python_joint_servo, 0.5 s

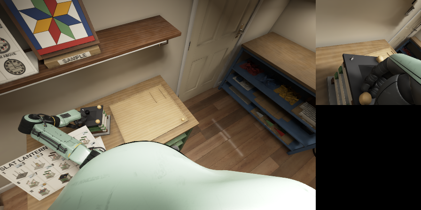R joints -44 33 72 -38 -107 87, 594 326 187, 0 0 -100, 59 -81 0, 24, tips 17 34 148, 32 78 150, 7 76 148, -14 52 68. Torso joints 818. Base. Camera 97 -23 936, 52 -18 -83, -33 -95 0
arm.servo_j([-0.770, 0.578, 1.260, -0.670, -1.865, 1.515])
arm.gripper.move(0.024)
arm.move_thumb(0.017, 0.034, 0.148)
arm.move_index(0.032, 0.078, 0.150)
arm.move_middle(0.007, 0.076, 0.148)
arm.move_ring(-0.014, 0.052, 0.068)
torso.move(0.818)
base.move(0.000, 0.000, 0.000)

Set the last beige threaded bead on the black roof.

arm.servo_j([-0.748, 0.552, 1.437, -0.683, -1.891, 1.299])
arm.gripper.move(0.025)
arm.move_thumb(0.019, 0.033, 0.148)
arm.move_index(0.031, 0.078, 0.150)
arm.move_middle(0.009, 0.078, 0.149)
arm.move_ring(-0.014, 0.048, 0.079)
